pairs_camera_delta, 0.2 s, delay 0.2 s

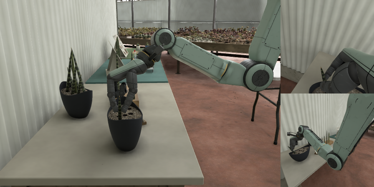R -66 43 771, -7 100 -6, -100 -7 4, 0, tips 21 41 148, 22 67 150, 8 54 76, -14 52 67. Base. Camera 437, -2 -96 -29

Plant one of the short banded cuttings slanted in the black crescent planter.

position x=+0 y=+1 z=+0 rotation rx=+0.1 ry=+0.0 rz=-0.1 grip=+13 thumb thumb_x=+0 thumb_y=-10 thumb_z=+0 index index_x=-2 index_y=+13 index_z=+0 middle middle_x=+0 middle_y=-2 middle_z=+4 ring ring_x=+0 ring_y=-3 ring_z=+5 | base forward=+0 left=+0 turn_left=+0.0
